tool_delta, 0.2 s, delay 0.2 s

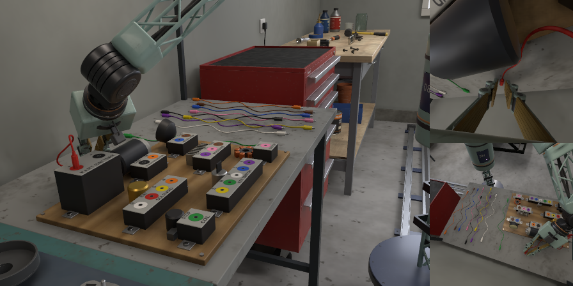R -334 368 967, -38 70 60, -84 0 -54, 22. Base. Camera 397, -2 34 94, 100 5 0

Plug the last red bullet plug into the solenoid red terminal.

R500500500500500500479 B500500500
